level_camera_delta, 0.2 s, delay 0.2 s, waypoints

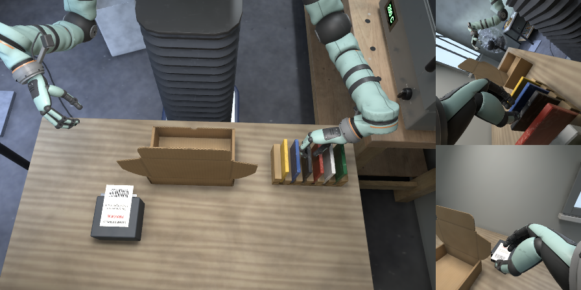R -331 694 371, 65 76 -8, -3 -9 -100, 28, tips 13 19 104, 17 59 105, 3 60 105. L 260 839 331, -14 96 -25, 99 14 -3, 15, tips 13 -26 105, 18 -53 105, 4 -53 105. Camera 977, 1 92 39, 100 -1 0

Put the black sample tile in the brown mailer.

R500500500500501501499t500500500i500500500m500500501 L500503500500498500501t500500500i500500500m500500501
